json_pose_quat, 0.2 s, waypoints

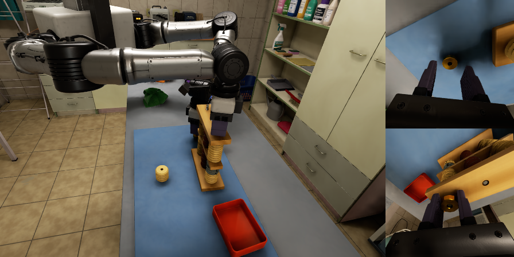R 648 -21 234, 0 0 -100, -53 85 0, 27. L 461 135 59, 0 -1 -100, 36 -93 1, 45. Camera 878 -426 553, -50 64 -58, 76 65 5
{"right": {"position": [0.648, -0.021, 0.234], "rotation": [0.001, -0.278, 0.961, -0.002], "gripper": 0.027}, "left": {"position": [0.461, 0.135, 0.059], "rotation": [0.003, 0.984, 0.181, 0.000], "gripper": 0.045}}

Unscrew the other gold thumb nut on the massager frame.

{"right": {"position": [0.648, -0.020, 0.234], "rotation": [-0.001, -0.308, 0.951, 0.002], "gripper": 0.039}, "left": {"position": [0.461, 0.135, 0.060]}}
